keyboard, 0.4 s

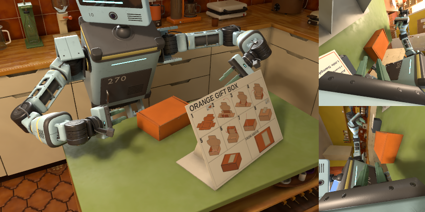R -158 616 974, 64 16 76, 13 95 -30, 20. L 270 590 1180, -76 58 -29, -65 -69 30, 26. Base. Camera 762, -1 51 86, 100 2 0

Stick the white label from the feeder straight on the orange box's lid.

L> d97 f17 w11 i13 q13 j8
